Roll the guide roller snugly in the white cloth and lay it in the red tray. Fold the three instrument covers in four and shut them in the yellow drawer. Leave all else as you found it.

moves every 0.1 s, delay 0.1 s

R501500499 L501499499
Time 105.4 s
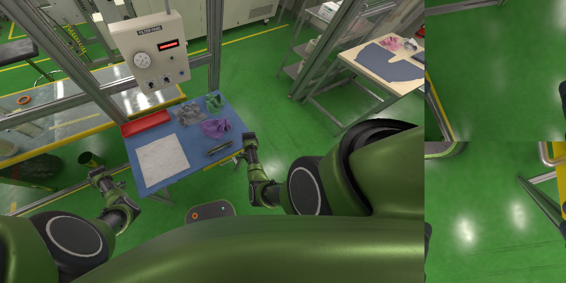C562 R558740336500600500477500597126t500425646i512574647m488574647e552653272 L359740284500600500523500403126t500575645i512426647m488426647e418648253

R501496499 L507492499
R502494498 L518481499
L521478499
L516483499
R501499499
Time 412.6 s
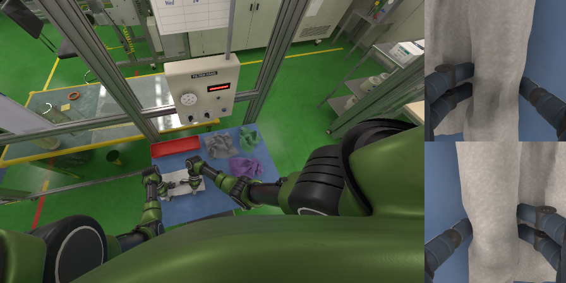C562 R468748296480597488477507597040t500471645i512528646m488528647e533651273 L434748288523597499523493403040t500529645i512473647m488472647e444654234

R501498498502500501500t500494500i500507500m500506500 L501498498502500500500t500506500i500493500m500494500
R501498498505500502500t500493500i500507500m500507500 L501498497504500501500t500507500i500492500m500493500
R501499497511500503500i500506500 L501499497510500502500t500507500
R502499496516500504500i500503500 L501499496515500504500t500503500i500497500
R502500495519500505500i500501500m500501500 L502499496519500504500m500499500
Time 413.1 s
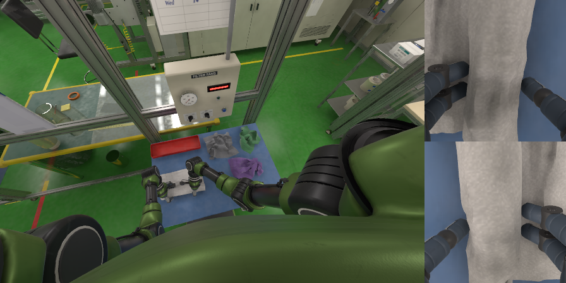C562 R468748295478597495477500597053t500464645i512534646m488534647e538653268 L434748287522597505523500403053t500536645i512465647m488465647e446654228

R502499496520500505500 L502499496520500505500
R501499496520500505500 L502499496520500505500
R501499497519500505500 L501500497519500505500
R501500498514500504500 L501499498514500503500
L500499499508500502500
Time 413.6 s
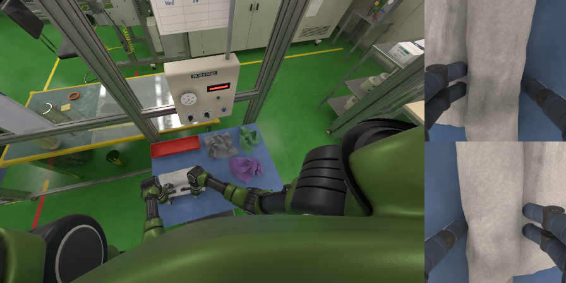C562 R468747295472593522478471593054t500464645i512535646m488535647e549654261 L434747287516594532522528407054t500536645i512465647m488465647e452652214

hold
hold
hold
L501500499
Rt500508500i500492500m500492500 L501500499t500492500i500508500m500509500
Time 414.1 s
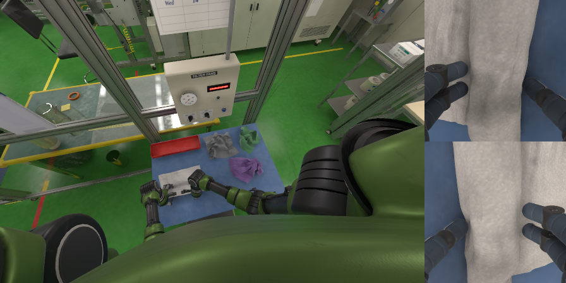C562 R468747295470592526478467592054t500464645i512535646m488535647e550654260 L434747287515592536522532408054t500536645i512465647m488465647e453651212

R500500499t500512500i500488500m500488500 L501501499t500488500i500512500m500512500
R500501500t500505500i500496500m500496500 L501502500t500495500i500504500m500504500
Rt500504499i500497499m500496499 Lt500496499i500504499m500504499
R499501501t500508498i500493498m500493498 L500502501t500491498i500507498m500508498
R499501500500500499500t500511497i500491498m500491498 L500501500t500489497i500509498m500510497
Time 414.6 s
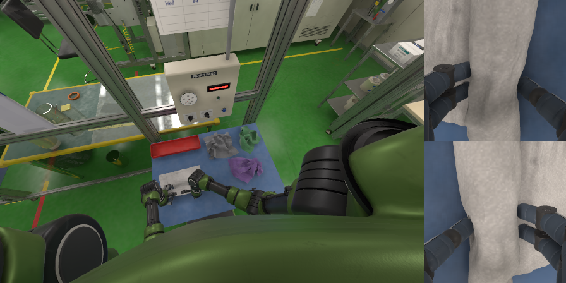C562 R468748295470592526478467592041t500471645i512528646m488528647e549654260 L434748287515592536522532408041t500529645i512471647m488471647e453652213

R500500500 Lm500509498
hold
Rt500510498
hold
hold
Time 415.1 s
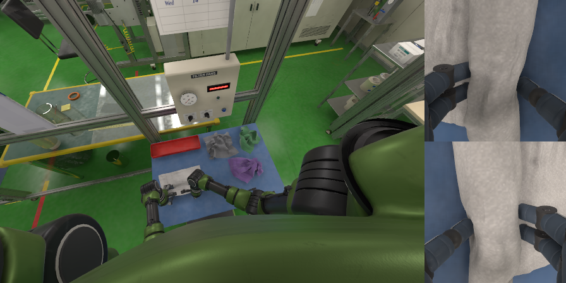C562 R468748295471592526478467592040t500471645i512528646m488528647e549654261 L434748287515592536522532408040t500529645i512471646m488472647e453652213

R500501502493500499500 L500501502493500499500
R499501504485500497500 L499500505486500497500
R499500507479500495500 L498500507480500495500
R498500508477500495500 L498500508478500495500
R499501508477500495500 L498501508477500495500t500498500i500502500m500503500
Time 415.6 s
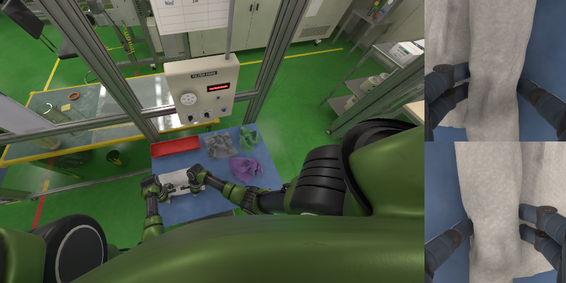C562 R467748297475596508477486596040t500471645i512528646m488528646e541653266 L434748289519596519523514404040t500529645i512471646m488472647e448654223

R499501507478500495500 L498500508478500495500t500494499i500505499m500505499
R500500504484500496500 L499500506484500496500t500491498i500508498m500508498
Lt500490498
hold
R501500498
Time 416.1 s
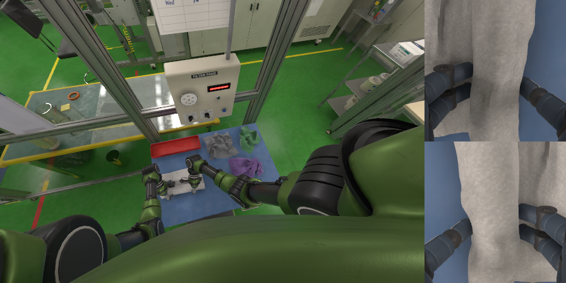C562 R467748297479597488477507597040t500471645i512528646m488528647e533651274 L434748289524597499523493403040t500529645i512472646m488472646e443654236

hold
hold
hold
hold
hold
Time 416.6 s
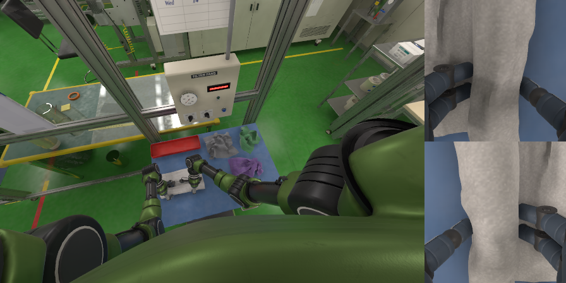C562 R467748298479597488477507597040t500471645i512528646m488528647e532651275 L434748290524597499523493403040t500529645i512472646m488472646e443654236

hold
hold
L500499500
hold
hold
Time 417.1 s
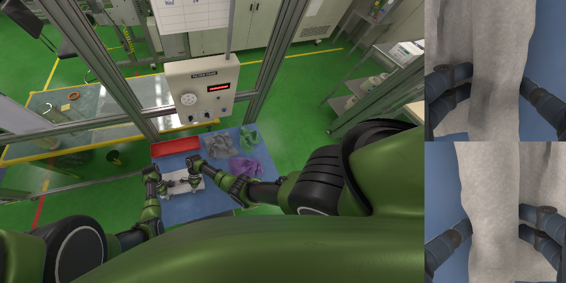C562 R467748298479597488477507597040t500471645i512528646m488528647e532651275 L434748290524597499523493403040t500529645i512472646m488472646e443654236

R501500499t500508498i500493499m500493498
R501500498t500501500i500499500m500499500
R501499498t500494500i500506500m500506500
R501497498501500500500t500491500i500508500m500509500
R501489498502500500500t500490500i500509500m500510500
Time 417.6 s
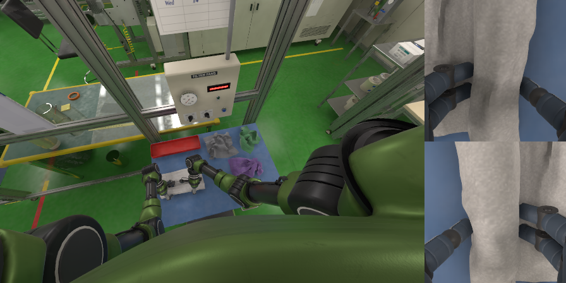C562 R467748297479597488477507597048t500467645i512532646m488532647e533651274 L434748290524597499523493403040t500529645i512472646m488472646e443654236

R501480498504500501500t500494500i500505500m500505500
R501474498506500501500t500498500
R500472499506500501500 L501500499
R501480499
hold
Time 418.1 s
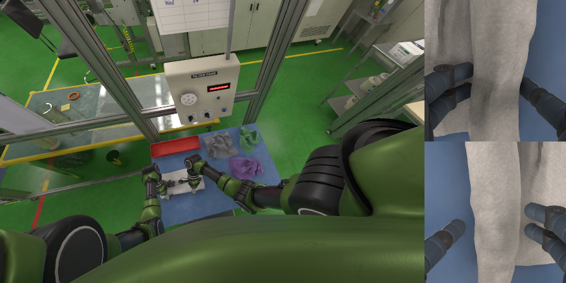C562 R467739297478597494477500597059t500462645i512537646m488537647e539653269 L434748290524597499523493403040t500529645i512472646m488472646e443654237

hold
hold
hold
R500499499500507499500t500505500i500495500m500495500
R500498498500515497500
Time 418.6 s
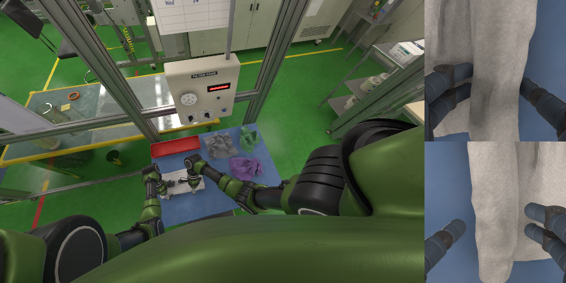C562 R467738297479598495478500598057t500462645i512537646m488536647e540653268 L434748290524597499523493403040t500529645i512472646m488472646e443654236

R500497497499521495500m500495500
R500497496499522495500t500505500i500495500m500495500
R500497497499522495500i500495500m500495500
R500497497499522495500t500504500i500495500m500495500
R501497497499522495500t500504500i500495500m500495500
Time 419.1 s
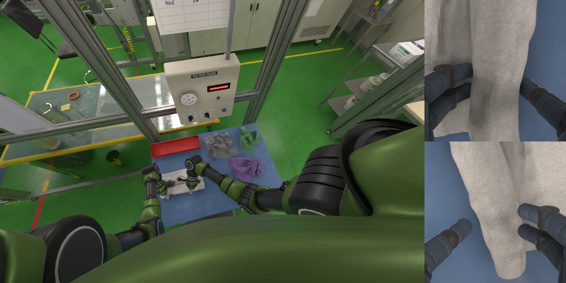C562 R467737297485599499509502600043t500469645i512529646m488529647e542653266 L434748290524597499523493403040t500529645i512472646m488472646e443654237

R501496497499523495500t500504500i500495500m500495500
R501497497499523495500t500504500i500495500m500495500
R501497497498523495500t500504500i500495500m500495500
R500497497498522495500t500504500i500495500m500495500
R500497497499522495500t500504500i500495500m500495500
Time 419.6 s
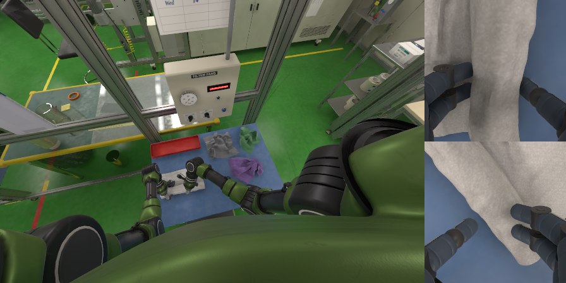C562 R467736296493600501541502591030t500475645i512522646m488522647e545654263 L434748290524597499523493403040t500529645i512472646m488472646e443654237

R499497497499522495500t500504500i500495500m500495500
R500498497499522496500t500504500i500495500m500495500
R499498497499522497500t500504500i500495500m500495500
R498499497499522498500t500504500i500495500m500495500
R497500497500523498500t500504500i500495500m500495500
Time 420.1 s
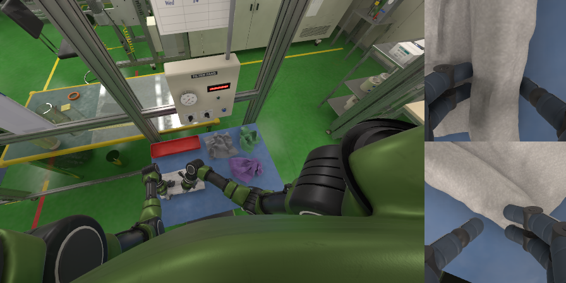C562 R467735295499600500568500574018t500481645i512515646m488515647e548654261 L434748290524597499523493403040t500529645i512472646m488472646e443654237

R496501497500523499500t500504500i500495500m500495500
R495501497500523500500t500504500i500495500m500495500
R495501497500523501500t500504501i500495500m500495500
R495501496500523501500t500504501i500495500m500495500
R495502496501523500500t500504500i500495500m500495500
